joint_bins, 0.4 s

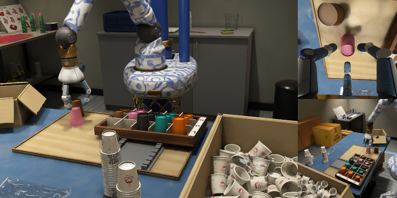R joints 29 31 -6 111 5 38 -89, 418 -245 98, 0 -1 -100, 63 78 0, 54, tips 0 -35 146, 30 17 146, -30 18 147. Torso joints 500. Base. Camera 1575 227 546, -93 -15 -34, -14 99 -4

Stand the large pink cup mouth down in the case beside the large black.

129 137 129 127 129 122 127 73 128 131 128 126 127 128 132 127 128 128 128 128 128
